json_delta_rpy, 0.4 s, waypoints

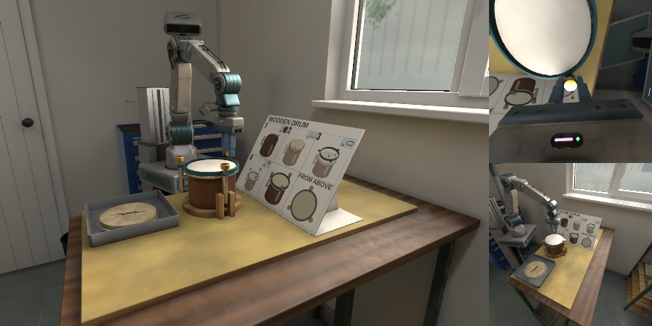R 509 -132 1032, 0 0 -100, -98 19 0, 24. Base. Camera 1157 -791 1252, -64 72 -27, 75 66 0

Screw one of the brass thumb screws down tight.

{"arm": {"position": {"x": 0.0, "y": 0.1, "z": -0.3}, "rotation": {"roll": 0.0, "pitch": 0.0, "yaw": -37.6}, "grip": 0.12}}
